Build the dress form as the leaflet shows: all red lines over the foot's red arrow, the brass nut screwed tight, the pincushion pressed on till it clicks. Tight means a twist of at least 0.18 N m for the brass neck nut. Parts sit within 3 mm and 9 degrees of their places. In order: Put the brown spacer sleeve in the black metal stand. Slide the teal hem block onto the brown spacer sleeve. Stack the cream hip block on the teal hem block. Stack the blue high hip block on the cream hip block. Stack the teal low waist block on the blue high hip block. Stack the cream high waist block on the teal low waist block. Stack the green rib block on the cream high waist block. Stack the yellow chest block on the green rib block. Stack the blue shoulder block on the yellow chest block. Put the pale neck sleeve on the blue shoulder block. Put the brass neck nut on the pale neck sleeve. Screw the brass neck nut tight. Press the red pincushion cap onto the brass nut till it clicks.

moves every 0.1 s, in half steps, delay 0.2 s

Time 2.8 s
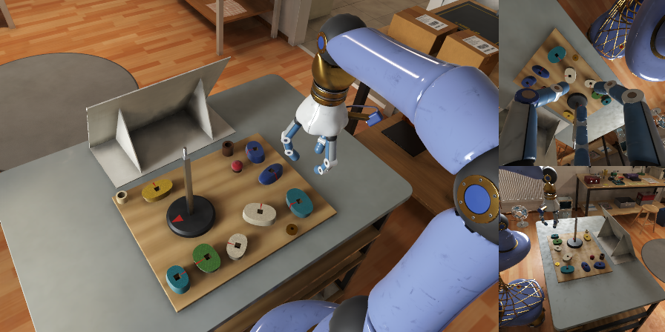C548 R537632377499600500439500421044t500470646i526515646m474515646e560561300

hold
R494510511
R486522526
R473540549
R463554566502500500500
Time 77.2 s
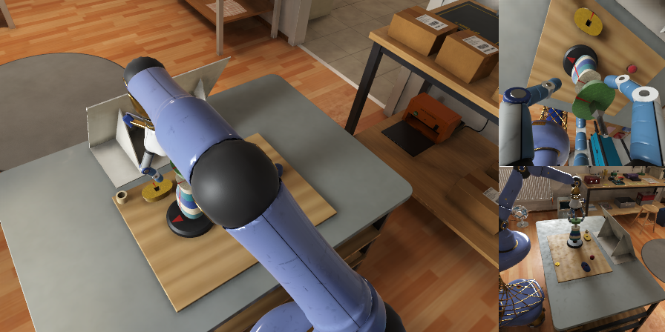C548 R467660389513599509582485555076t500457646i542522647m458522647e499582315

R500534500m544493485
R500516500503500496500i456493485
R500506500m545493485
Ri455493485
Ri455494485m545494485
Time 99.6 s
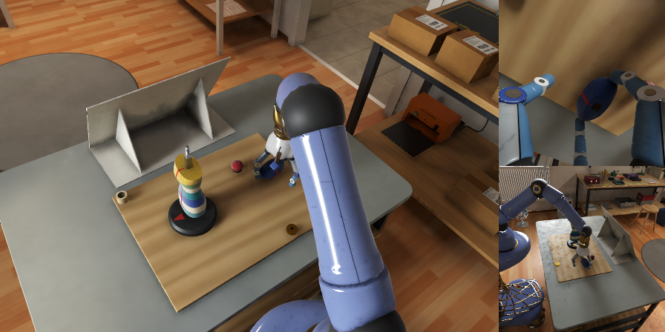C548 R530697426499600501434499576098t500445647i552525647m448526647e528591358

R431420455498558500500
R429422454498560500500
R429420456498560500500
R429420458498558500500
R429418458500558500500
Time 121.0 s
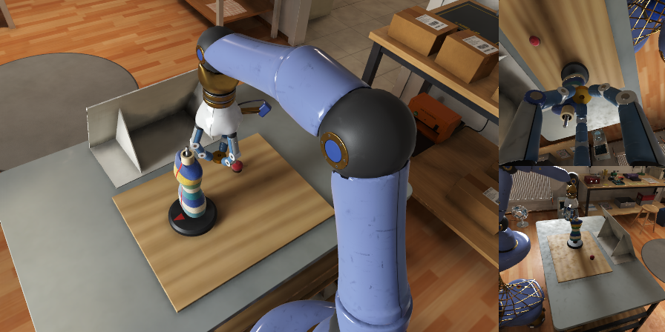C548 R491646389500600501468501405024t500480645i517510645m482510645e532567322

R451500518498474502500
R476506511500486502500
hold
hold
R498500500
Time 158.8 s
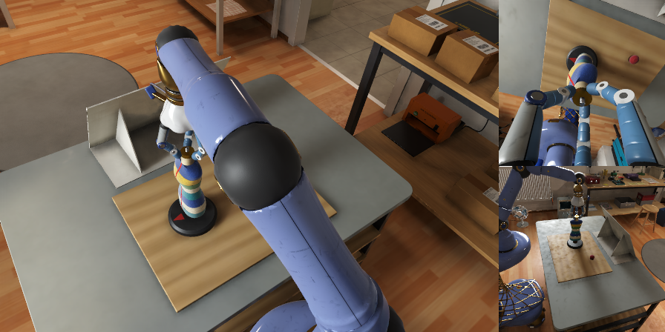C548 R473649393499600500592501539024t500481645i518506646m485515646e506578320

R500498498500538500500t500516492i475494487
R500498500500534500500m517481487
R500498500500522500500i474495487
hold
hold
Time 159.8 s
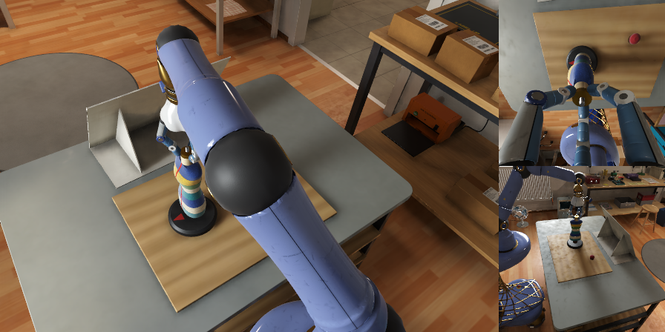C548 R473649393499600500600501503023t500481645i517508646m484513646e504579318

R500500498500496500500t500508497i487496495m510491495
R500500498500486500500t500501500i500499500m501500500
R500500498500478500500t500499500i501500500m500501500
R500500500500474500500t500499500i501501500m499501500
R500500500500472500500t500498499i501501499m498501499
R500500500500472500500t500497499i501501499
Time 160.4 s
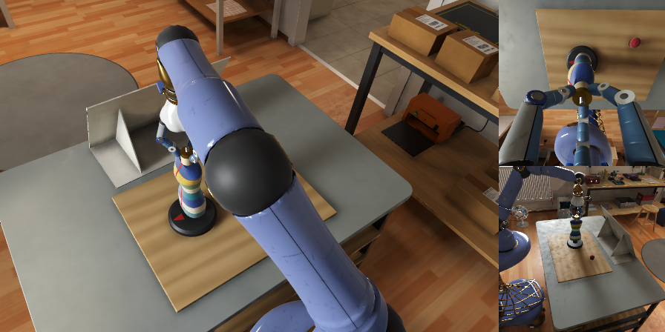C548 R473649393499600500599501512026t500480646i519509647m482514646e504579318

R500500500500474500500t500504499i492497497m505494498
R500498500500474500500t500509498i487494495m511491496
R500498500500480500500t500513496i482490492m516488493
Rt500510496i486492493m514491493
Rt500511495i485491492m516491492
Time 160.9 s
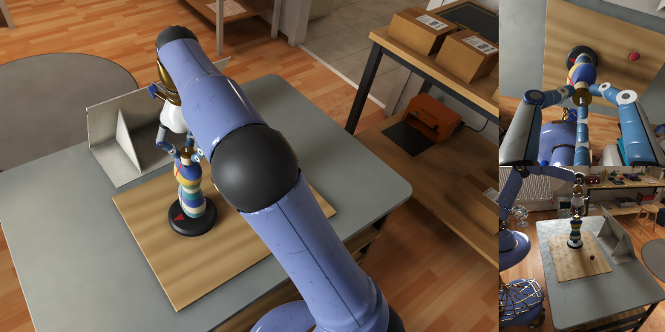C548 R473649393499600500593501536026t500480646i518510646m481512646e505578319

hold
Rm517491492
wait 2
R500500500500506500500
R500500500500522500500
R500498498500532500500t500513494i483490491m519490490
R500498500500536500500t500511495i484492492m516491491
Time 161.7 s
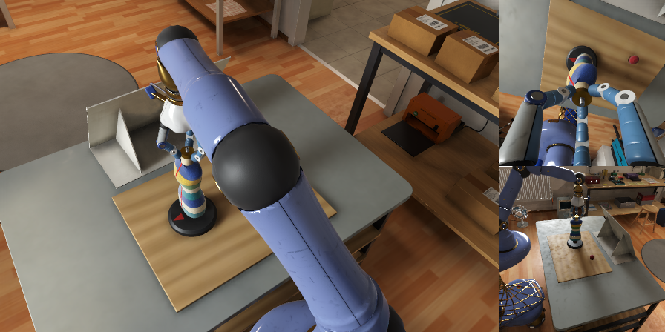C548 R473649393499600500592501538024t500481646i517509646m482512646e505578319

R500500500500538500500i483494492m515490492
R500500500500538500500
R500498500500538500500i482495492m513488492
R500498500500536500500t500512495i480495491m513486492
R500500500500536500500t500513493i478495489m514484490
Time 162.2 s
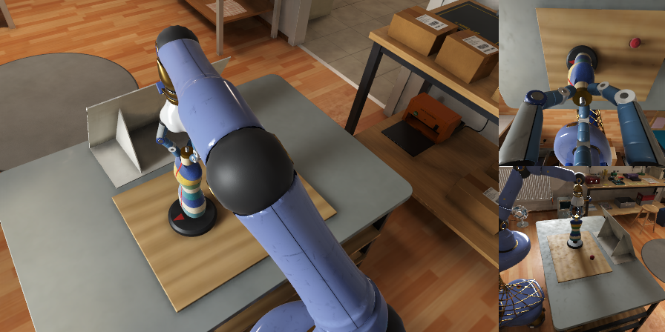C548 R473649393499600500599501511024t500481645i519507646m484514646e504579319

R500500500500538500500t500515493i475495488m516482489
R500498500500532500500t500516492i474495487m517481488
R500498498500524500500i474496487m516479487
R501498496500516500500i476498488
R499498496500512500500i476499488m515477487
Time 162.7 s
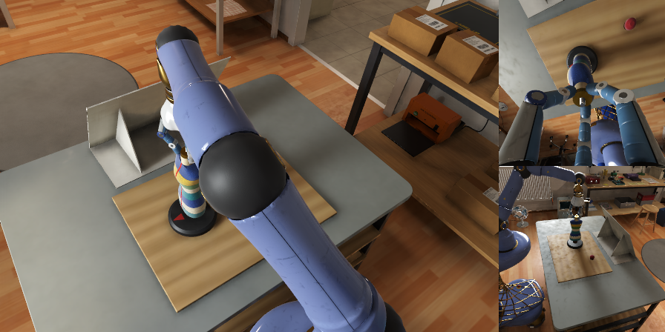C548 R473649394499600500597501476023t500482645i518505645m485516646e502580318

R498498498500512500500
R498498498500512500500i475501488m514476487
R499498496500510500500
Ri475502489m514474487
hold
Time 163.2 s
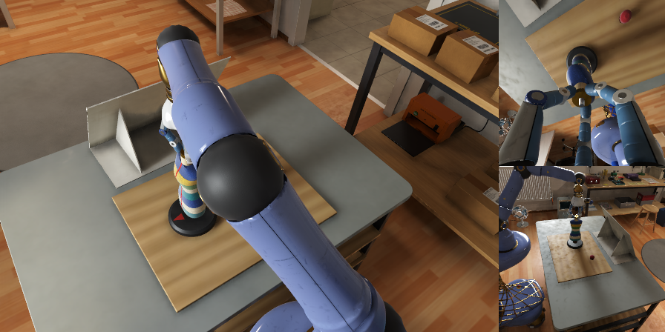C548 R473649394499600500593501464022t500482645i517504645m486516645e501581318

Ri476501489m514473486
R496500499
hold
R496500497500480500500i477501489m514472485
R497500496500440500500
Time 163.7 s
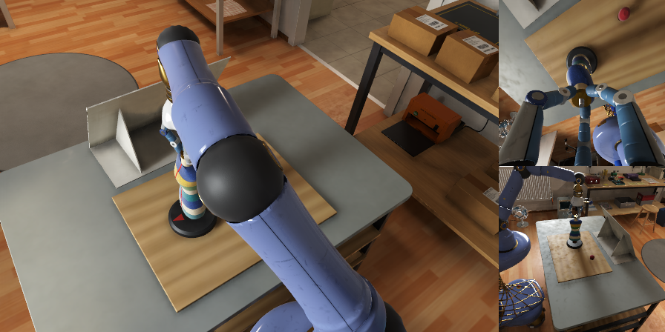C548 R473649393499600500593501462022t500482645i515507645m484516646e501581317

R499500496500432500500t500508497i490498496m509485494
R497498496500460502500t500501500i502497500m503502500
Rt500499500i504498501m505505500
R499498496t500499499i504498500m503505499
Rt500498499i502498499
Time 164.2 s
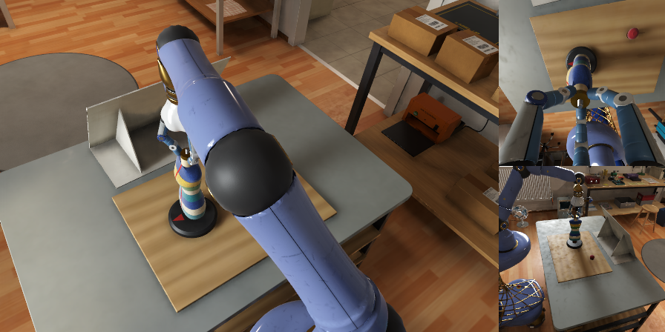C548 R473649393499600500600501496024t500481646i513510645m478512647e504579318

Rt500498500i502498499m499502500
Rt500491501i509504500m492502501
Rt500489501i512507500m491501500
R500500500i510507501m492500500
Ri504504501m496499500
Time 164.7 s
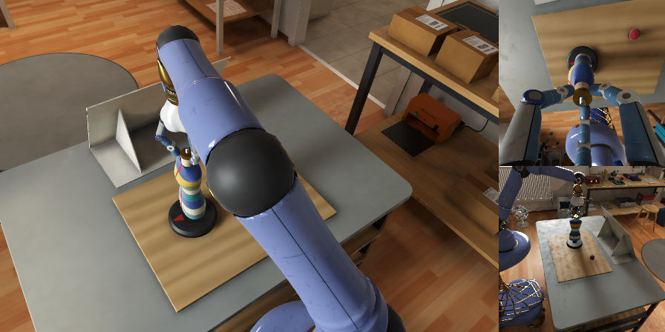C548 R473649393498600500600502497032t500477646i520510646m480518646e504579318

Rt500498500m498499500
Rt500506500i495498500m504496500
R502500498t500511500i490494500m510493500
Rt500511500i490494500
R502500500500500498500t500511500i490494500m510494500
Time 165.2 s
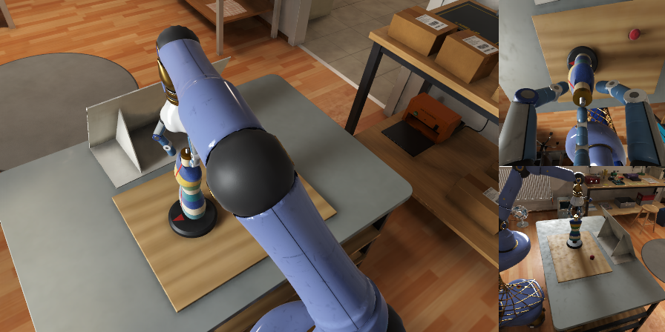C548 R473649393498600500600502497044t500471646i527516647m474516647e504579318

R500500500t500502500i495497500m504497500
Rt500504498i495497497m507496497
Rt500508495i489494493m513492492
Rt500512494i486492491m516491490
Rt500511495m515491491
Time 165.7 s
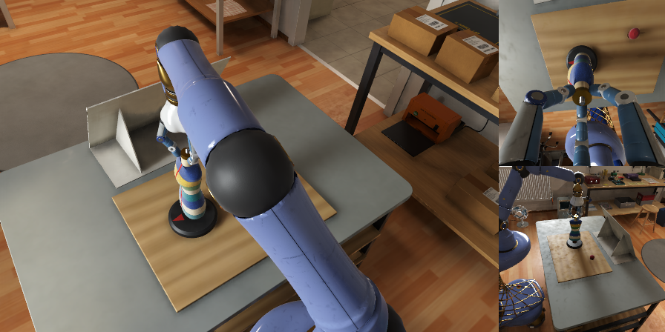C548 R473649392499600500600501497025t500480646i518510646m482511647e504579318

Ri487493493
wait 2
R500498500500504500500
R500498500500516500500e490506497
R500498500500530500500
R500498500500538500500
R500498502500540500500t500512495i483493492m515488491
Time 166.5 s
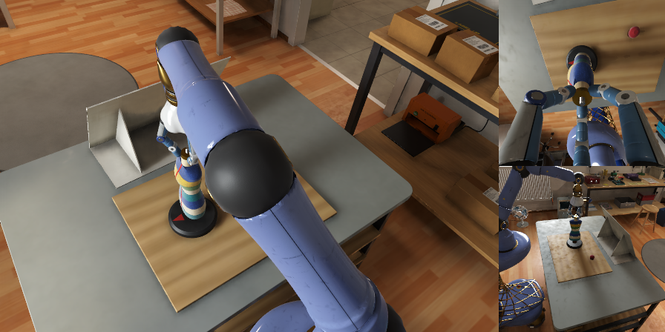C548 R473649392499600500600501492024t500481646i518509645m483511646e503579317

R500498502500540500500t500514493i480493490m516485489
R502498502500540500500t500515493i477493489m517482488
R500498500500530500500t500515492i478495489m517480487
R500498498500520500500i478498490m517479487
R498498498500514500500i478499490m516478487
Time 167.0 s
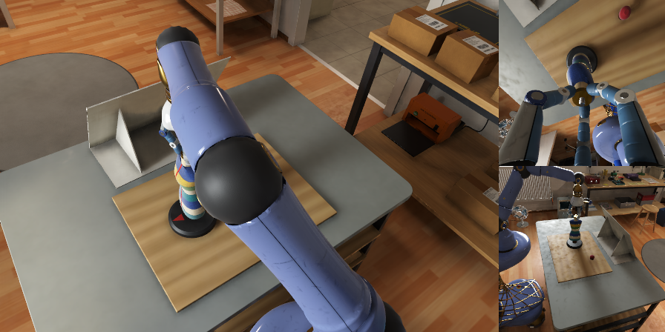C548 R473649392499600500591501459023t500481645i518505645m485514646e501581316

R500498500500514500500i478500490m515477487
R500498500500514500500i477501490m515476487
R500498498500514500500
R500498498500516500500i476503490m516477487
R500498498500516500500t500514493i474503489m518482487
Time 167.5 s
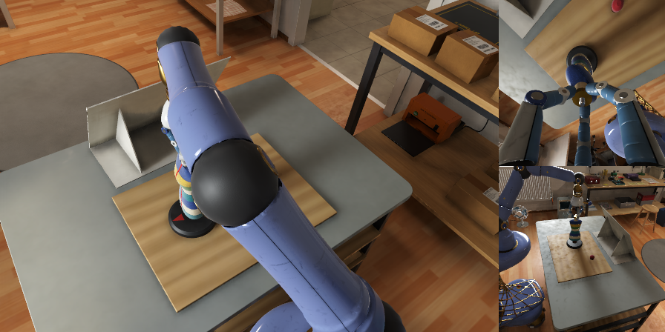C548 R473649393499600500585501448023t500482645i519504645m485515646e500581316

R500498500500496500500
Ri474504489
hold
Rt500513494i474505489
hold
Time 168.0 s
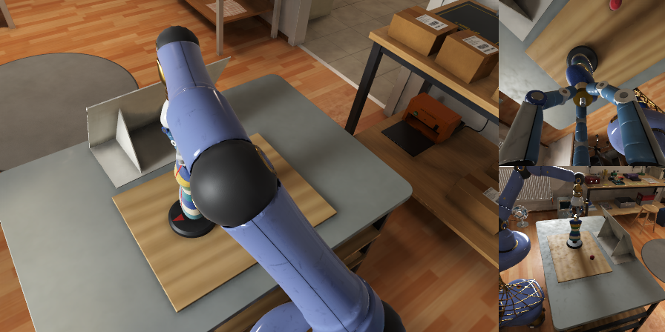C548 R473649393499600500584501445023t500483645i519505645m481510646e500582316

hold
R503500494500456500500
R505500493500416500500t500509496i480500492m516487491
R505498495500432500500t500503499i494500498m506496498
R503496494500472500500t500499500i502498500m501503500
Ri504498500m501503500
Rt500500499i503498500m499504500
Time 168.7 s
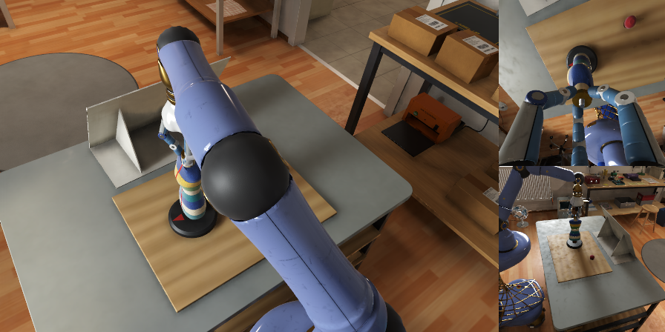C548 R473649392499600500598501481024t500482645i515510645m477505646e503579317

Rt500500499i501499499m498505500
Rt500496499i504502499m496506500
Rt500489500i508507500m493507500
Rt500487501i508508501
Rt500492501i505506501
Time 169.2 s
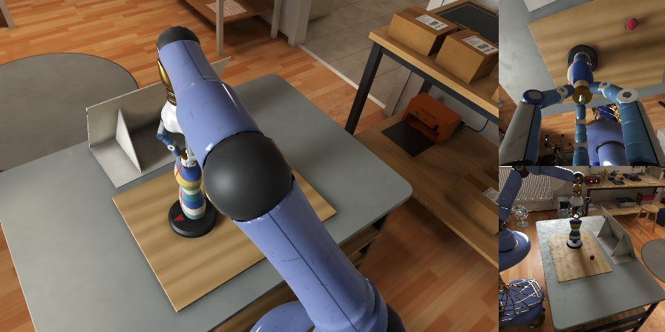C548 R473649392499600500599501483031t500478645i522509646m477511646e503579317

R500498502t500499500i499502500m500501500
R505486505t500507499i492497498m507496498
R513476512t500501500i498500500m501500500
R532482536t500502500i497498500m503498500
R548502561t500508498i490494497m510494497
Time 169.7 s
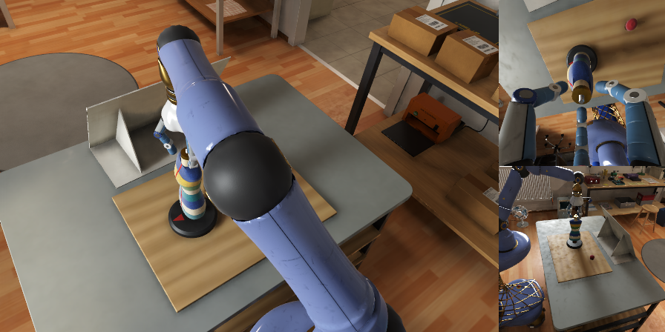C548 R474648392499600500599501483046t500469646i527515646m473515646e503579317

R559534576500498500500t500501500i498499500m502499500
R555562576t500498501i503502501m497502501
R545582571
R538594565502498500500
R534600561
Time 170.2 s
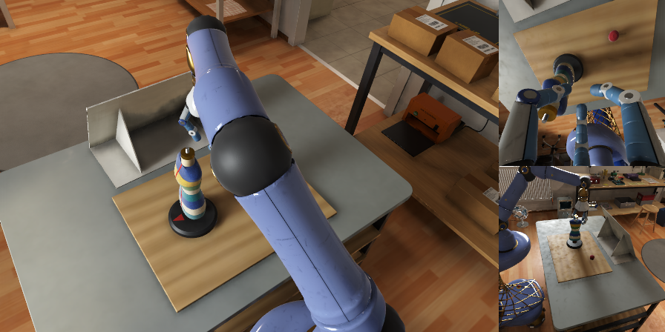C548 R485652407499600500599501484036t500472646i521513645m478512645e504583329

R531602559e488556559
R532600561e492562561
R534598563502498500500
R536594561
R533588557
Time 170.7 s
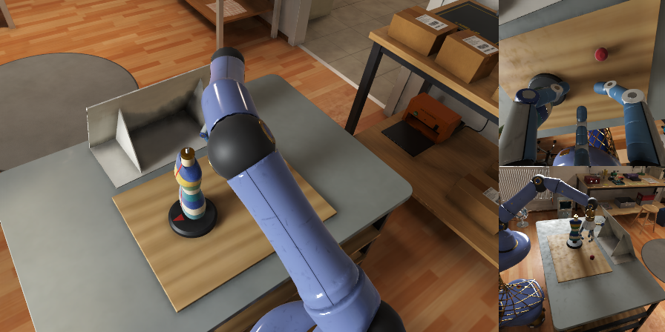C548 R494677423499600499599501485044t500470646i526515646m474515646e502597345

R525568544
R516546530
R506524515
hold
hold
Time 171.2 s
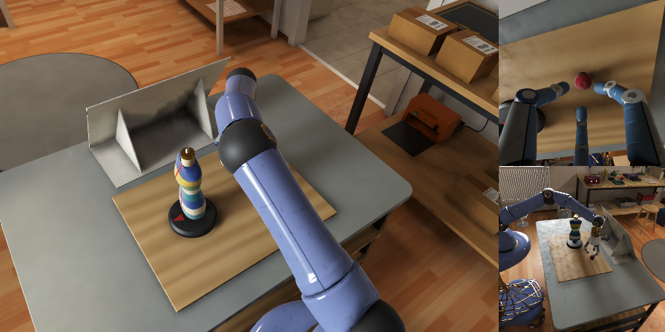C548 R501696436499600500599501486044t500470646i526515646m474515646e505611359

hold
hold
R500514500500498500500
R500528500
R500538502
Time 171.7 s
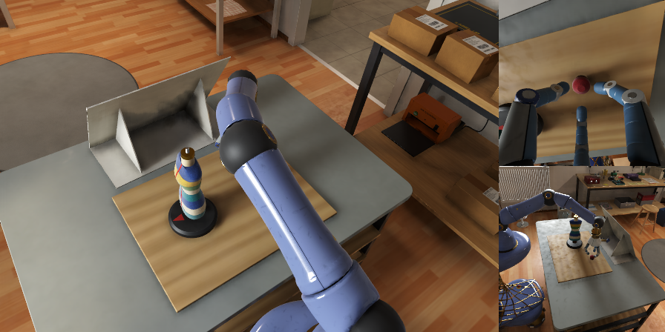C548 R501698437499600500599501486044t500470646i526515646m474515646e505612359

R498534500t500502500i498499500m502499500
R500524500t500508500i493496500m507496500
R500510500t500512500i490494500m510495500
Rt500511500i491494500m510495500
Rt500502499i497498499m503498499
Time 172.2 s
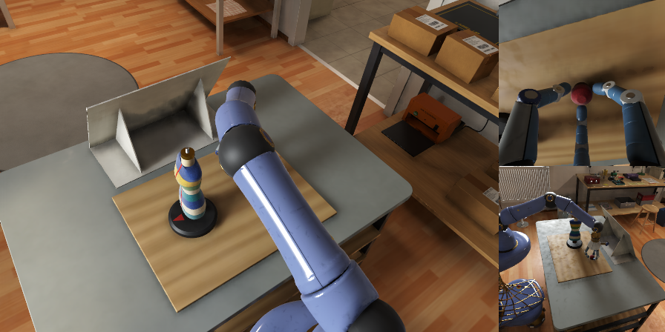C548 R501706437499600500599501487035t500474647i522513646m477513646e505616361

Rt500506496i491494494m509494494
Rt500511494i484491491m515491491
Rt500512494
hold
R500500500
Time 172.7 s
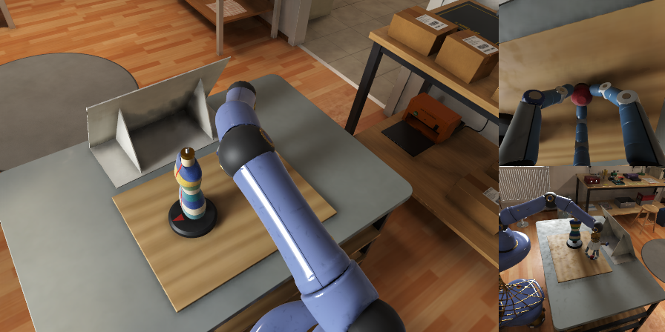C548 R501706437499600500599501487028t500478646i519511646m481511646e505616361

hold
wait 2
R500486498
R500470498
R497448492
R490430485
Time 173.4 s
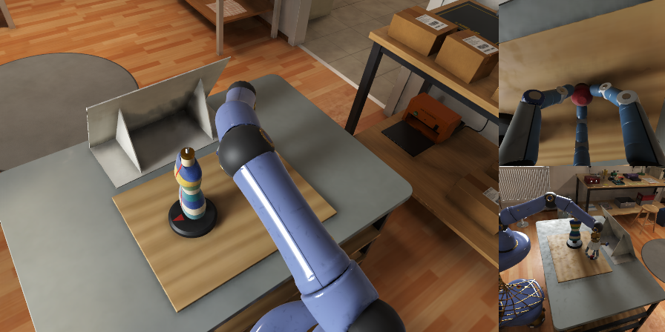C548 R501705437499600500599501487028t500478646i519511646m481511646e505615361

R480410469500498500500
R472400456
R465396445498496500500e486438438
R461396440498496500500
R461394440498496500500
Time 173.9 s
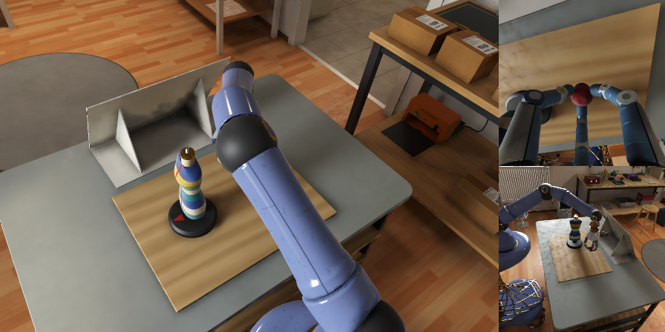C548 R498689432498600501599502487028t500478646i519511646m481511646e504603352

R463392441498496498500
R463392443498496498500
R461394442498496500500
R459396440498496500500
R458400434498496500500
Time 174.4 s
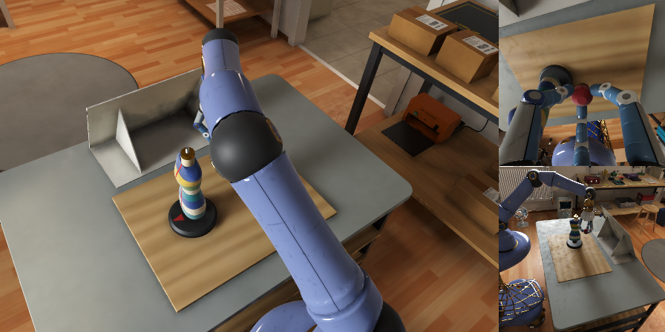C548 R488659416499600501600501491028t500478646i519511646m481511646e503588336

R453422427498496500500
R451446425498496500500
R458476438
R472498456498498498500
R487506478
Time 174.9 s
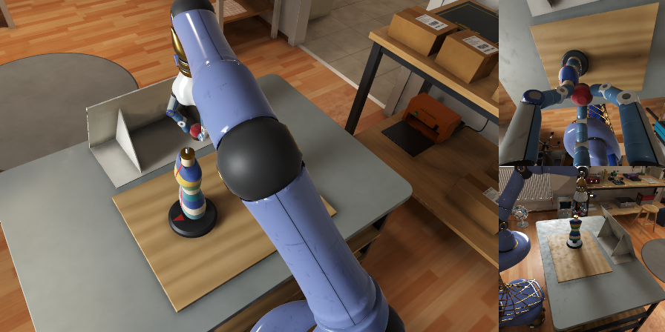C548 R477637398498600501600502495028t500478646i519511646m481511646e507578322

R495502493
hold
hold
hold
R500502500
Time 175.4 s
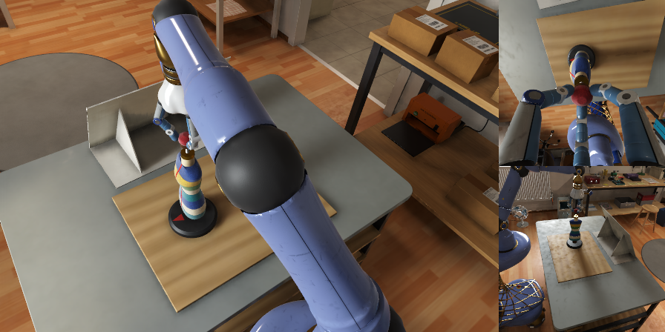C548 R474637392499600500600501496028t500478646i519511646m481511646e506577318

R500506500
R500510500
R498510500
R498510500500500502500
R500510498
R502510498
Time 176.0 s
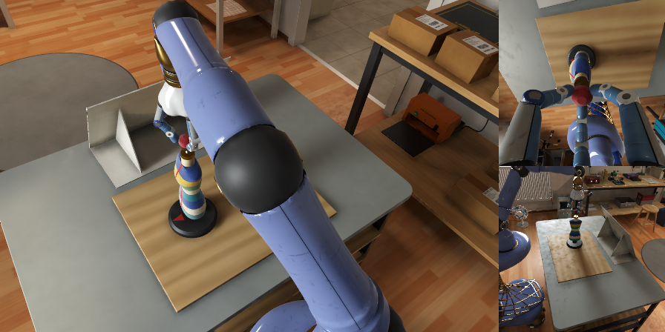C548 R474638392499600500600501496028t500478646i519511646m481511646e506577318

R500510500
R500500500
hold
hold
hold
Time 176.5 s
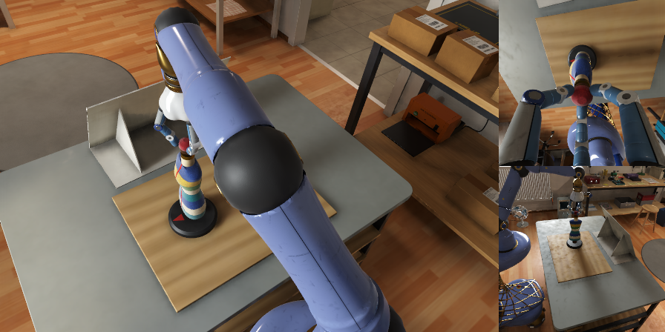C548 R473641392499600500600501496028t500478646i519511646m481511646e506577318

hold
hold
R500496500
R498486500
R498478500500502498500
R500484500
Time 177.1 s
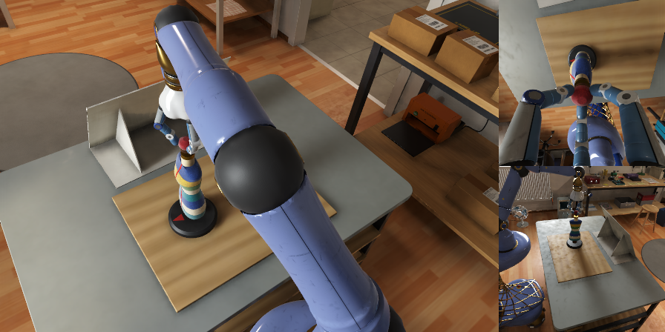C548 R473640392499600500600501496028t500478646i519511646m481511646e506577318

R500494500
hold
hold
Rt500510496i485491492m514491493
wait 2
R500502500
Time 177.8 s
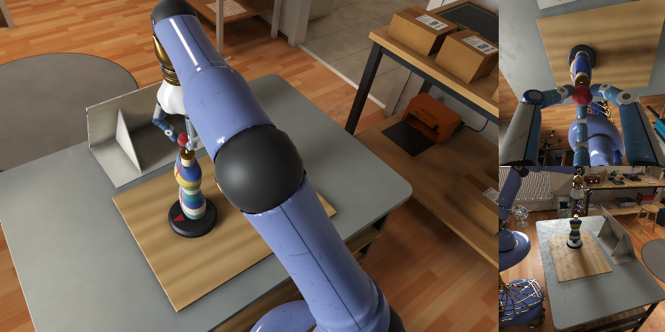C548 R473637392499600500600501495028t500478646i519511646m481511646e506577318

R500506500
R500508500
R502510500
R502510500
R500510500
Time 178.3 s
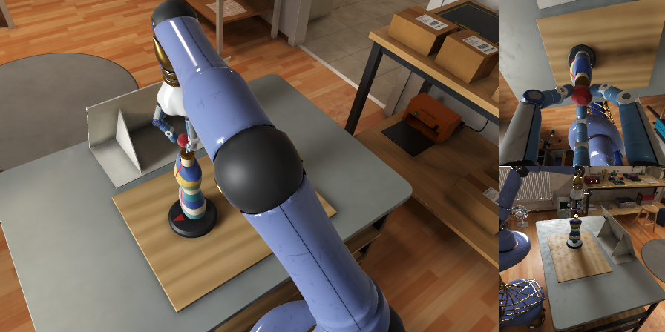C548 R473638392499600500600501495028t500478646i519511646m480511646e506577318

R500510500
R500510500
R500508500
hold
hold
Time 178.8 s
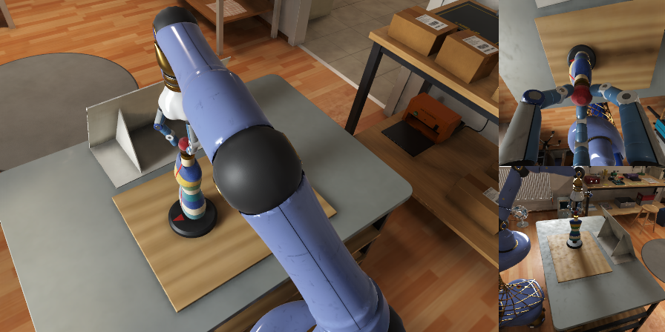C548 R473641392499600500600501495028t500478646i519511646m480511646e506577318

hold
R500502500t500513494i483490491m517490491
R500506500t500514494i482489490m518490490
R500508500
R500508500
R500510500
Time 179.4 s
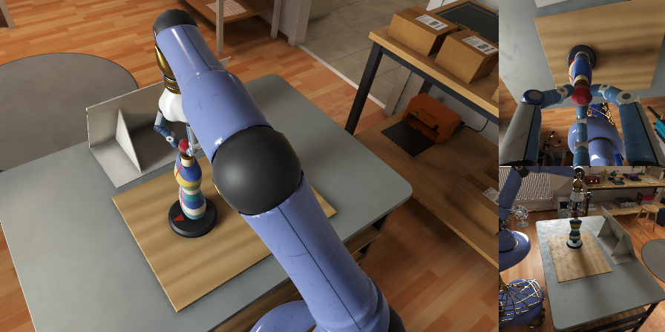C548 R473642392499600500600501495028t500478646i519511646m480511646e506578318

R500512500
R498512500500500500500
R498510500
hold
hold
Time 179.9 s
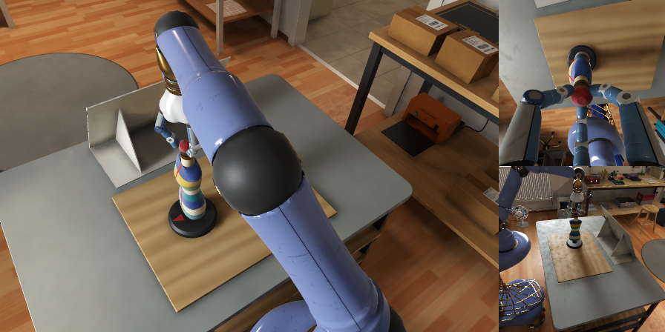C548 R474642392499600500600501495028t500478646i519511645m481511645e506577318

R500502500500500500500t500507497i491494496m509494496
R500496500t500499500i499500500m501500500
Ri501500500m499500500
Rt500499500i501501500m499501500
R500498500t500498500i501501500m499501500
R500496502t500497500i502501500m498501500
R500482502t500491500i508505500m492504500
